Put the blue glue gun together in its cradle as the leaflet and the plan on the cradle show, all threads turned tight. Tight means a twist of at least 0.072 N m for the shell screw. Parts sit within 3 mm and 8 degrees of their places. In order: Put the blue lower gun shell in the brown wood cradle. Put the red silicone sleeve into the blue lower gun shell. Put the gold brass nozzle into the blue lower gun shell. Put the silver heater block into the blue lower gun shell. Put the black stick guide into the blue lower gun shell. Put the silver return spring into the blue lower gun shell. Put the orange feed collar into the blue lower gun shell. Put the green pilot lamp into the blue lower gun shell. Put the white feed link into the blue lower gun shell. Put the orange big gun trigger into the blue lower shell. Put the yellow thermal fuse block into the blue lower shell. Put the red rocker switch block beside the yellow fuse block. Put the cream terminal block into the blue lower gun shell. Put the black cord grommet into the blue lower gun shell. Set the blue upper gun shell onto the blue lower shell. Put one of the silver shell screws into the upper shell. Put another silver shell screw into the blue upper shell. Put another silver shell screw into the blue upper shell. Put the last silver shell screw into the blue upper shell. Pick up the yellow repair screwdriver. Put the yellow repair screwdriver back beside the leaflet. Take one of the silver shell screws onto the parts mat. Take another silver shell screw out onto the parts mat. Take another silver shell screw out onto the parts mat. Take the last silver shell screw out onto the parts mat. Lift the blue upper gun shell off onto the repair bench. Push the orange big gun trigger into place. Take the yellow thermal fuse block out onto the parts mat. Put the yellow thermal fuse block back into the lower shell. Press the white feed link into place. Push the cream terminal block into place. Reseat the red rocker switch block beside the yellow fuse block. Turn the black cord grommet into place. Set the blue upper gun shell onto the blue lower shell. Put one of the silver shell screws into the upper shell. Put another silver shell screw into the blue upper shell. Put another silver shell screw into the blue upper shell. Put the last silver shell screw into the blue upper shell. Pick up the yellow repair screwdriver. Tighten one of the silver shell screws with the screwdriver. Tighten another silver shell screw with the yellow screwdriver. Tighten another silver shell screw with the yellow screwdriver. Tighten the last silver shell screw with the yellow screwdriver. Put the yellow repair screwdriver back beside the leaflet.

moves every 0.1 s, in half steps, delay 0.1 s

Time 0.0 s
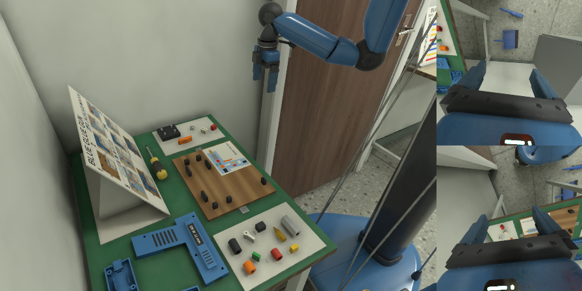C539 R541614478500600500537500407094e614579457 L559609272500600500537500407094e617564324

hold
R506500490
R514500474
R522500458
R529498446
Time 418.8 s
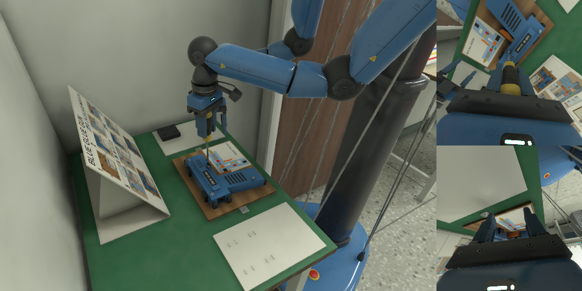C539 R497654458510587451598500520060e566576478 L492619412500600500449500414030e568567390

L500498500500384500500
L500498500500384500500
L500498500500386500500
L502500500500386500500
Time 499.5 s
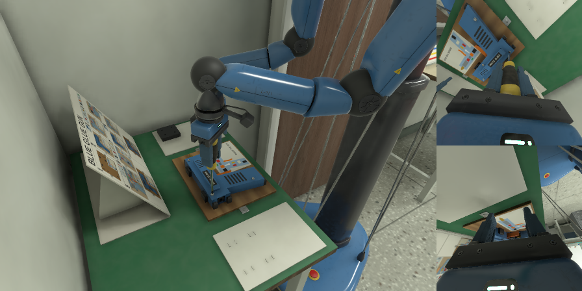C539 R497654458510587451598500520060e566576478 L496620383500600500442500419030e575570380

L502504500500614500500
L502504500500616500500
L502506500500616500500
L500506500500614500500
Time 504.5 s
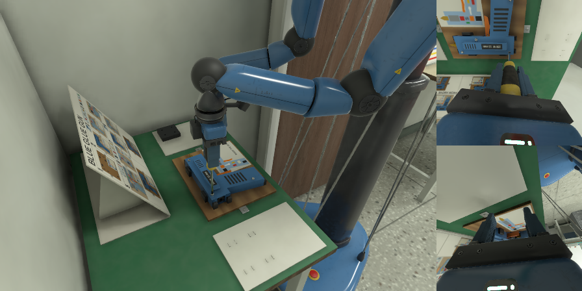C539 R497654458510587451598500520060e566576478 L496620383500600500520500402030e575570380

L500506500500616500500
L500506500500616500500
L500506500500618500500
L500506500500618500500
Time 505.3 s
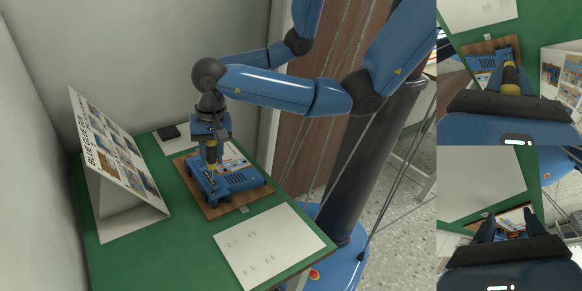C539 R497654458510587451598500520060e566576478 L496620383500600500400500501030e576570380

L500506500500618500500
L500506500500618500500
L500506500500618500500
L500506500500610500500
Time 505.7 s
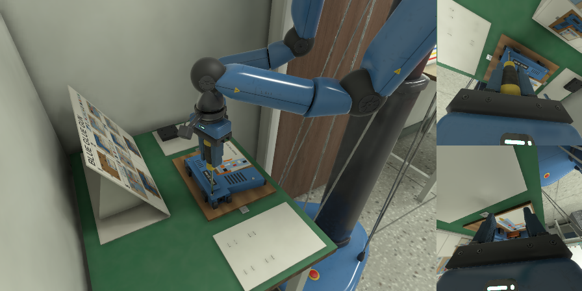C539 R497654458510587451598500520060e566576478 L496620383500600500438500578030e575570380

L500506500502568500500
L500506500502524500500
hold
hold
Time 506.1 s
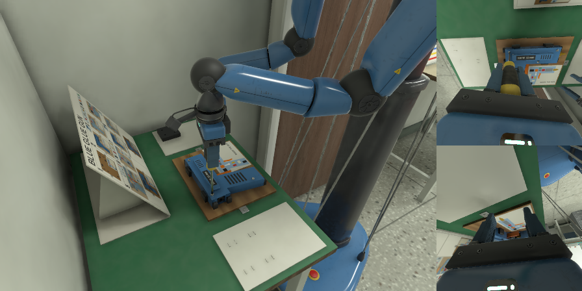C539 R497654458510587451598500520060e566576478 L496621383500600500474500597030e575570380

L502498500
L502492500500492500500
L500490500500452500500
L500494500500408500500
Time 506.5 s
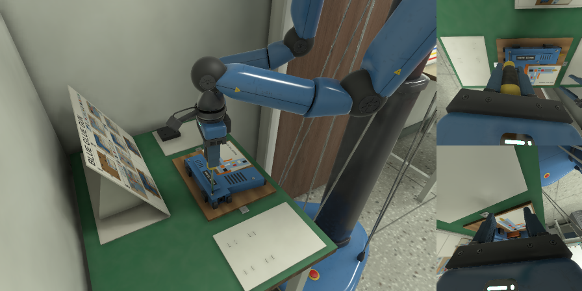C539 R497654458510587451598500520060e566576478 L496620383500600500467500594030e576570380

L500498500500388500500
L500498500500386500500
L500498502500386500500
L500500502500384500500
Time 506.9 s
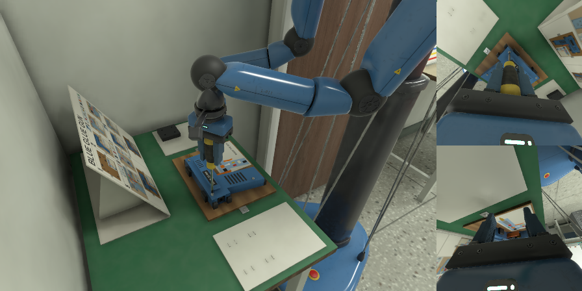C539 R497654458510587451598500520060e566576478 L496619383500600500407500538030e575570380

L500500500500384500500
L500500500500386500500
L500498500500386500500
L500498500500384500500
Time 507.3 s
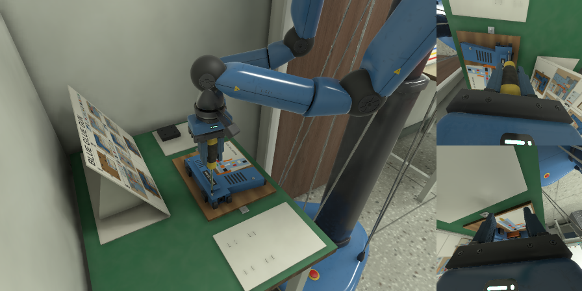C539 R497654458510587451598500520060e566576478 L496619383500600500412500452030e575570380

L500498500502384500500
L500500500502384500500
L500500500500386500500
L502500500500386500500
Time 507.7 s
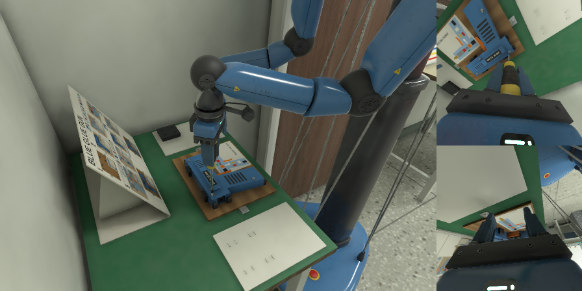C539 R497654458510587451598500520060e566576478 L496619383500600500482500402030e575570380

L502498500500384500500
L500498500500384500500
L500498500500384500500
L500500500500386500500
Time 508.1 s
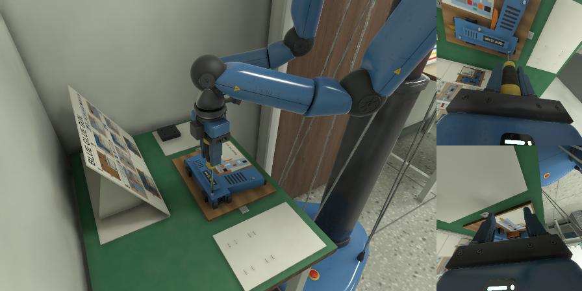C539 R497654458510587451598500520060e566576478 L496619383500600500565500424030e575570380

L500500500500386500500
L500498500502384500500
L500498500502384500500
L502500500500392500500
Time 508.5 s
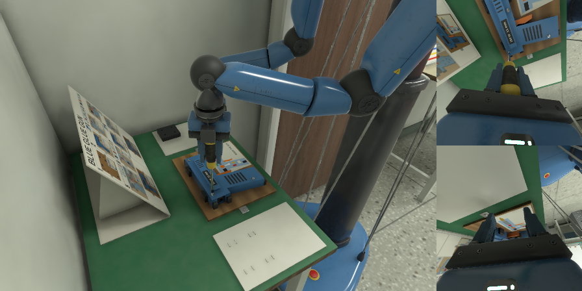C539 R497654458510587451598500520060e566576478 L496619383500600501600500502030e575570380

L502508500500434500500
L500514500500486500500
L500508500500546500500
L500508500500594500500
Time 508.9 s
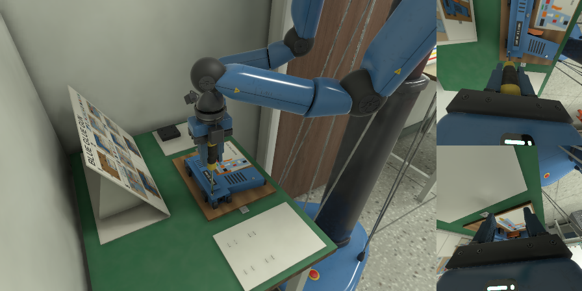C539 R497654458510587451598500520060e566576478 L496620383500600500594500535030e575570380

L500506500500612500500
L500506500500616500500
L500506500500618500500
L500506500500618500500
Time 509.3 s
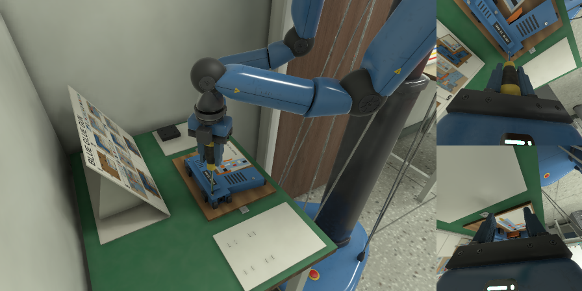C539 R497654458510587451598500520060e566576478 L496621383500600500589500454030e575570380

L500506500500618500500
L500506500500618500500
L500506500500618500500
L500506500500618500500
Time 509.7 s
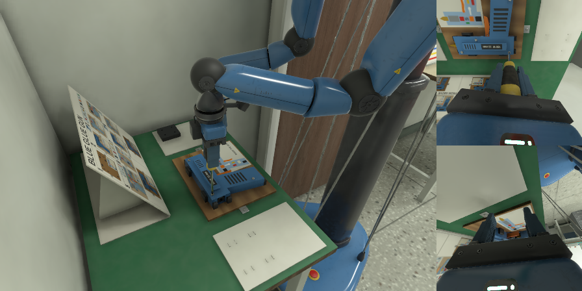C539 R497654458510587451598500520060e566576478 L496621383500600500519500402030e575570380

L500506500500618500500
L500506500500616500500
L502506500500616502500
L502506500500618502500
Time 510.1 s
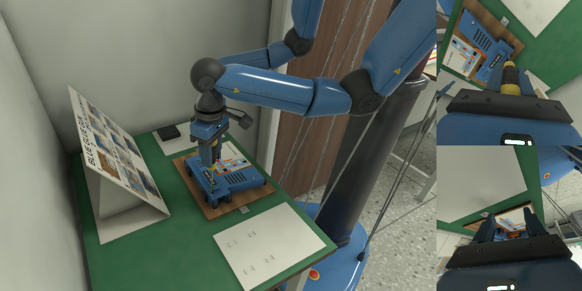C539 R497654458510587451598500520060e566576478 L496621383500600500436500423030e575570380

L500506500500618500500
L500506500500618500500
L500506500500618500500
L500506500500618500500
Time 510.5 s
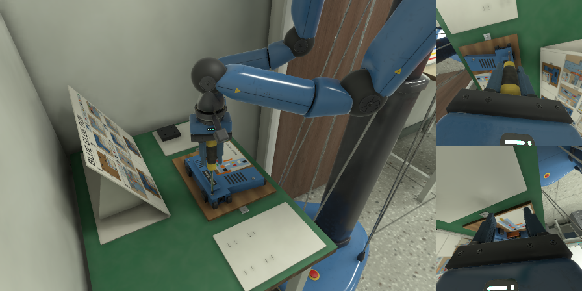C539 R497654458510587451598500520060e566576478 L496621383500600500400500501030e575570380

L500506500500618500500
L500506500500618500500
L500506500500616500500
L500506498500608500500
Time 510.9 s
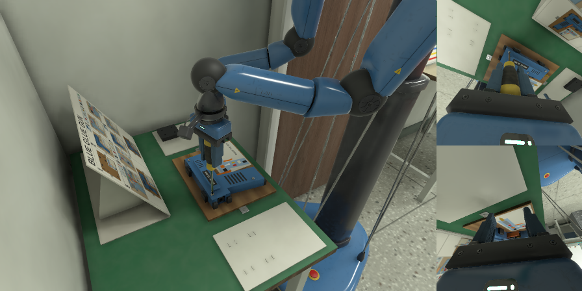C539 R497654458510587451598500520060e566576478 L496621383500600500438500578030e575570380

L500506498500568500500
L500506500500526500500
L500504500500506500500
hold
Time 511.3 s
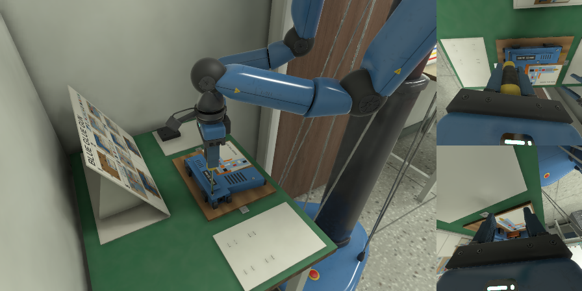C539 R497654458510587451598500520060e566576478 L496621383500600500475500597030e575570380

hold
L502498500
L502492500500492500500
L500490500500452500500
L498494500500408500500
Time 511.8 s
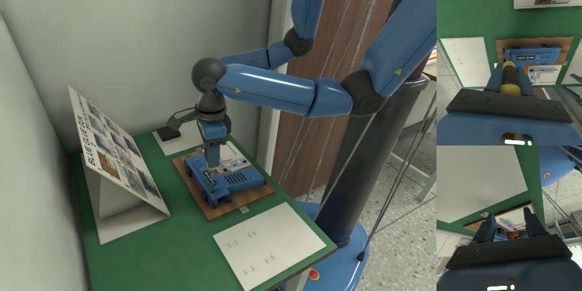C539 R497654458510587451598500520060e566576478 L496620383500600500472500596030e576570380

L500498500500388500500
L502498500500386500500
L500498500500386500500
L500500500500384500500
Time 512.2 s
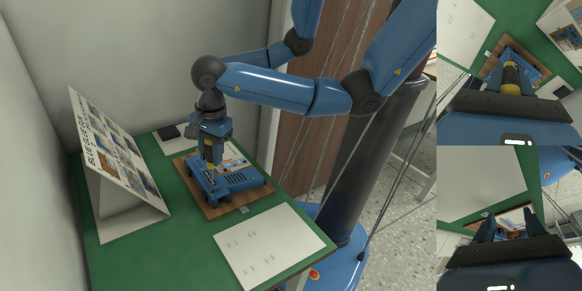C539 R497654458510587451598500520060e566576478 L496619383500600500412500548030e575570380

L500500500500384500500
L500500502502384500500
L500498502502384500500
L500498500500384500500
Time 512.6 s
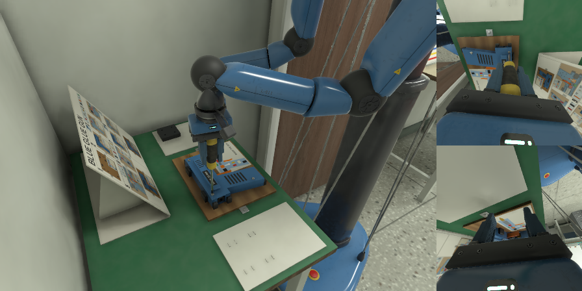C539 R497654458510587451598500520060e566576478 L496620383500600500407500462030e575570380

L500498500500386500500
L500500500500386500500
L500500500500384500500
L500500500500384500500
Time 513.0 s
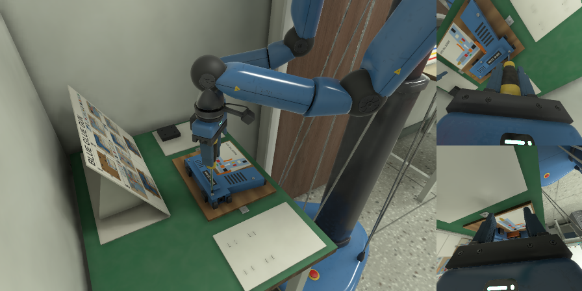C539 R497654458510587451598500520060e566576478 L496619383500600500471500404030e575570380

L500498500502384500500
L500498500502384500500
L502498500500386500500
L502500500500386500500
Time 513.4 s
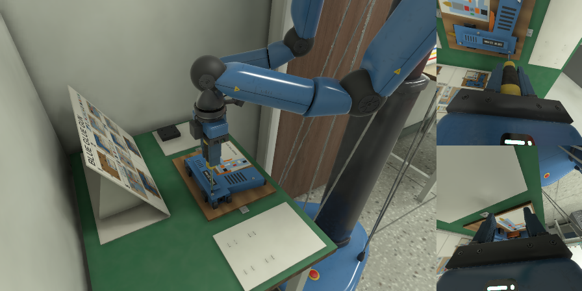C539 R497654458510587451598500520060e566576478 L496619383500600500556500417030e575570380

L500500500500384500500
L500500498500384500500
L500498500500386500500
L502500500500394500500
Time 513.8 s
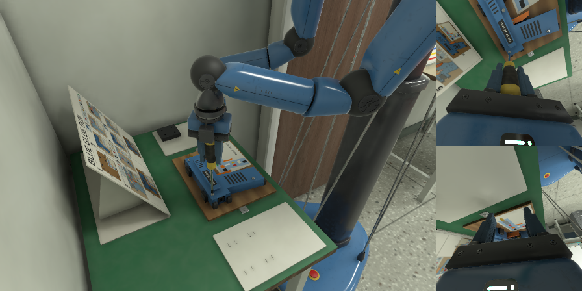C539 R497654458510587451598500520060e566576478 L496619383500600500600500492030e575570380

L500506500500434500500
L500512500500486500500
L500508500500546500500
L500508500500592500500
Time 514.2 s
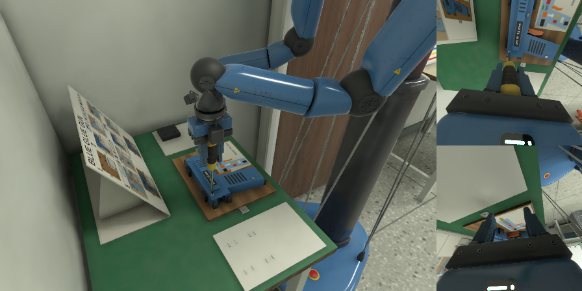C539 R497654458510587451598500520060e566576478 L496620383500600500592500539030e575570380

L500506500500612500500
L500506500500616500500
L500506500500616500500
L500506500500618500500
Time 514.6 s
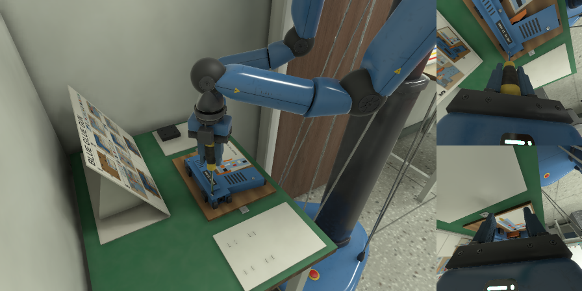C539 R497654458510587451598500520060e566576478 L496621383500600500593500464030e575570380

L500506500500618500500
L500506500500618500500
L500506500500616500500
L500506500500616500500
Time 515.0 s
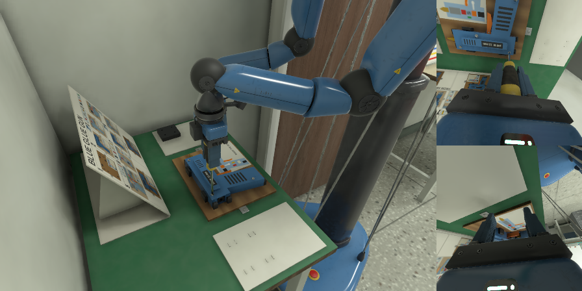C539 R497654458510587451598500520060e566576478 L496621383500600500530500405030e575570380

L500506500500618500500
L502506500500618500500
L502506500500618500500
L500506500500618500500
